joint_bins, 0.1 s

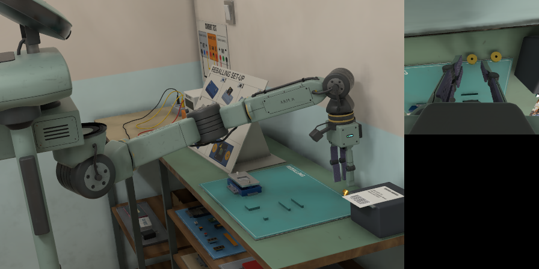R joints -22 94 74 62 -86 -104 -37, 863 -101 57, 2 -1 -100, -7 -100 1, 40. Torso joints 574. Camera 111 -1446 638, 26 92 -27, 95 -30 -11

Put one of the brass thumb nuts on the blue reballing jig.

129 128 128 127 127 127 128 84 128
